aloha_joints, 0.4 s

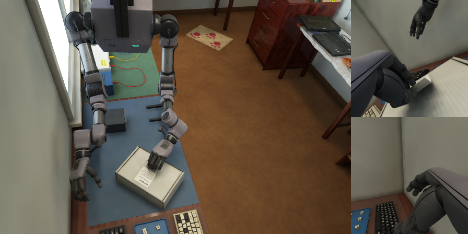R joints 39 -15 61 -13 -28 43, 784 -95 991, 58 47 -67, 81 -44 39, 69, tips 15 5 125, 24 89 126, 5 89 126, -15 89 121, -37 90 109. L joints 12 0 97 46 -51 -44, 606 139 882, 46 -35 -82, -67 46 -58, 5, tips 15 -37 124, 21 -57 125, 5 -58 125, -11 -53 121, -30 -55 109. Torso joints 461. Base. Camera 1270 128 1989, -66 10 -75, 7 100 7
[0.205, 0.005, 1.697, 0.810, -0.891, -0.767, 0.06, 0.015, -0.037, 0.124, 0.021, -0.057, 0.125, 0.005, -0.058, 0.125, -0.011, -0.053, 0.121, -0.030, -0.055, 0.109, 0.678, -0.260, 1.064, -0.229, -0.489, 0.750, 0.72, 0.015, 0.005, 0.125, 0.024, 0.089, 0.126, 0.005, 0.089, 0.126, -0.015, 0.089, 0.121, -0.037, 0.090, 0.109, 0.461, 0.000, 0.000, 0.000]

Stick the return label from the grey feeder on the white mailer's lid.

[0.345, -0.089, 1.631, 0.472, -1.199, -0.583, 0.53, 0.016, -0.006, 0.123, 0.023, -0.077, 0.126, 0.005, -0.077, 0.126, -0.013, -0.074, 0.122, -0.034, -0.077, 0.109, 0.678, -0.259, 1.065, -0.227, -0.490, 0.748, 0.72, 0.015, 0.005, 0.125, 0.025, 0.089, 0.126, 0.005, 0.089, 0.126, -0.014, 0.089, 0.122, -0.037, 0.090, 0.108, 0.461, 0.000, 0.000, 0.000]
